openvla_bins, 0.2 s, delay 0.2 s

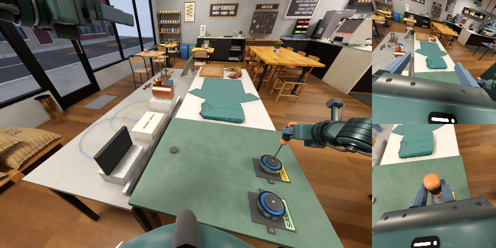R 397 27 484, 8 2 100, 100 3 -8, 32. L -175 -236 292, 47 -41 78, 88 29 -38, 110. Base. Camera 570, 0 -79 -62

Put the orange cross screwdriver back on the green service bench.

115 115 137 106 97 99 0 128 128 128 128 128 128 255 128 128 128
